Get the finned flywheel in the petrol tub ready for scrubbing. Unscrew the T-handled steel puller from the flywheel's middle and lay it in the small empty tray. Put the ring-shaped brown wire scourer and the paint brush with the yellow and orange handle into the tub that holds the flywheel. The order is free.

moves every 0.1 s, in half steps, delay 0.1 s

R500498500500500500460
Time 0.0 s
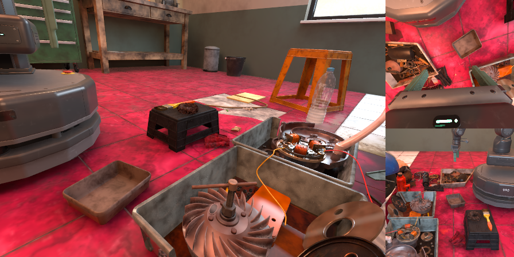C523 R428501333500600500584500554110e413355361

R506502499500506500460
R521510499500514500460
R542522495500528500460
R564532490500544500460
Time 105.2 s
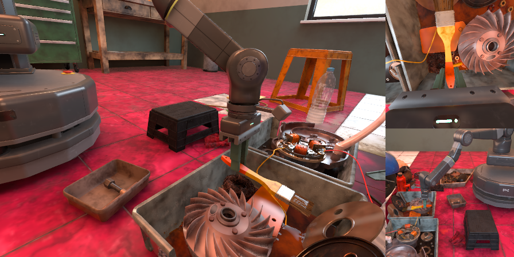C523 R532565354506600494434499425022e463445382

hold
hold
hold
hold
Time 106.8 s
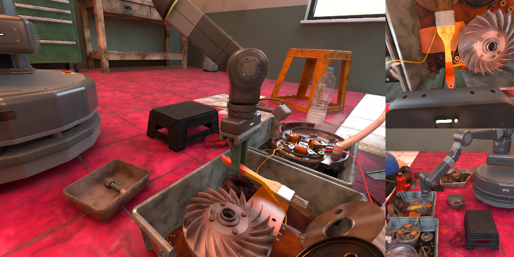C523 R532565354506600494434499425022e463445382

R502520498
R500538498
R503546497
R503544497
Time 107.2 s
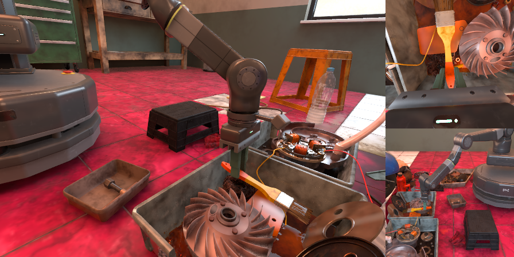C523 R532571354506600494434499425022e463451382

R503536497500498498500
R502528498
R500520500
R500508500
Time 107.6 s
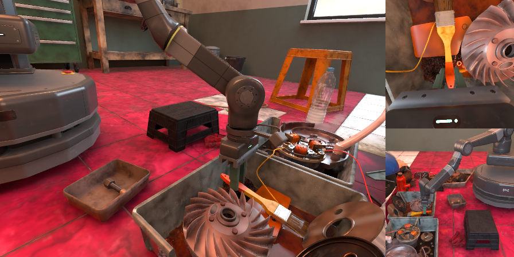C523 R533579353506600494435500424022e461462381

hold
hold
R500498500500502500511
hold
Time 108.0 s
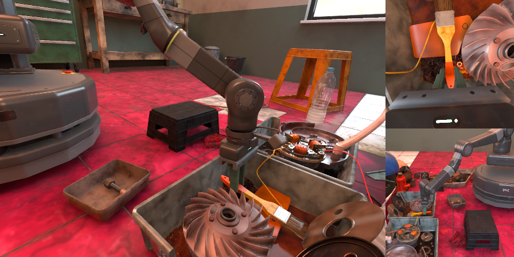C523 R533580353507600494435500424022e460464381

R500498500500500500500
hold
hold
hold
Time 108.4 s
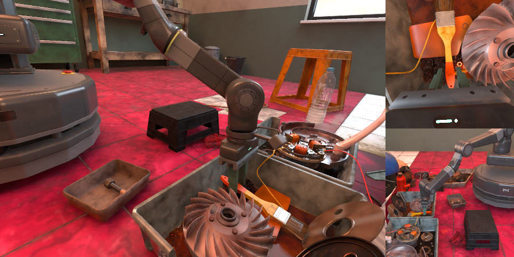C523 R533580353506600494434500424033e460464381

R500484502
R498468502
R497442503
R493426505
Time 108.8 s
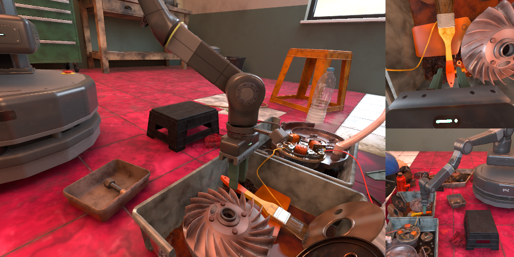C523 R533576353507600494434500425033e461460381

R486410507
R473406510
R459408511
R448416513
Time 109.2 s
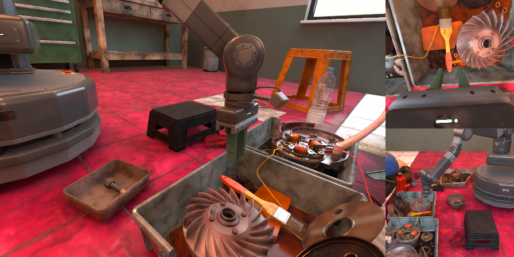C523 R528557355507600494434500424033e463436382

R444428514
R444438514
R457456511
R472470506
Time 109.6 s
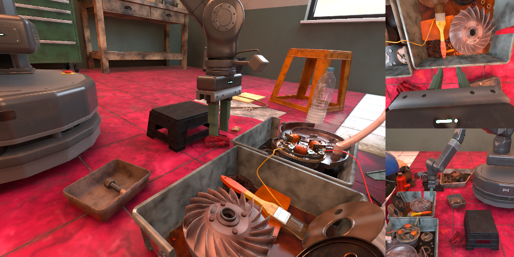C523 R517542358507600494434500425033e460413383

R487486503
hold
R500498500
hold
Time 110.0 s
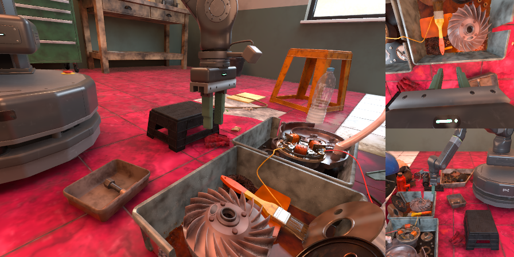C523 R514540358507600494434500424033e458408384

hold
hold
hold
hold
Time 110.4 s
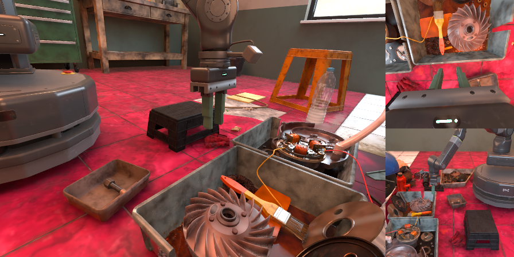C523 R514540358506600494434500424033e458408384

hold
hold
hold
hold
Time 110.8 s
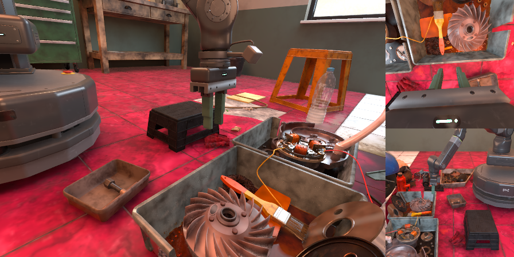C523 R514540358506600494434500424033e458408384

R498498500
hold
hold
hold
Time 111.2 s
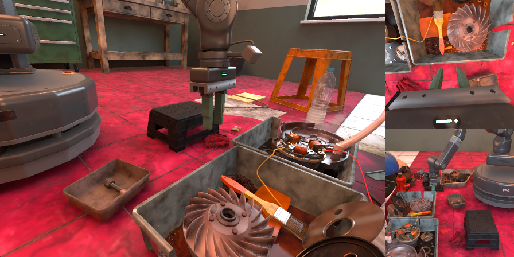C523 R514540358506600494434500424033e458408384

hold
hold
hold
hold
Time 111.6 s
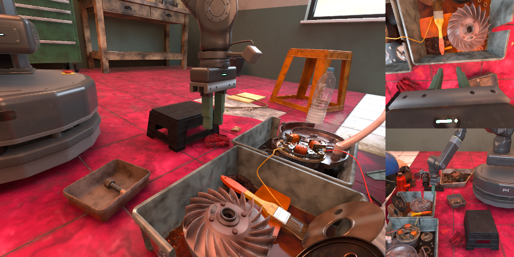C523 R514540358506600494434500424033e458408384

hold
hold
hold
hold
